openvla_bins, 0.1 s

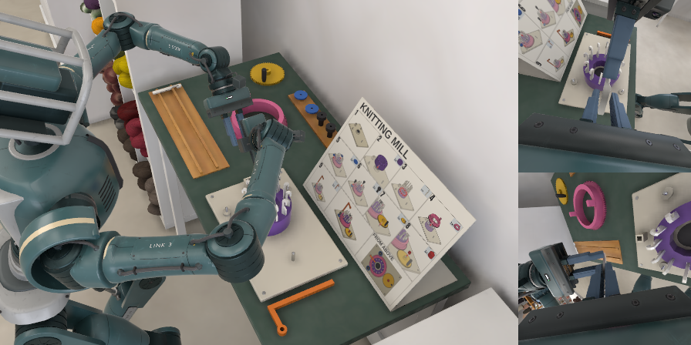R -30 -73 1326, -30 0 95, 31 95 10, 4. L -48 -83 1371, 30 95 10, -90 32 -28, 20. Base. Camera 1143, 0 -67 -74

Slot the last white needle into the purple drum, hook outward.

130 132 121 120 125 111 1 123 119 133 130 122 125 46 128 128 128
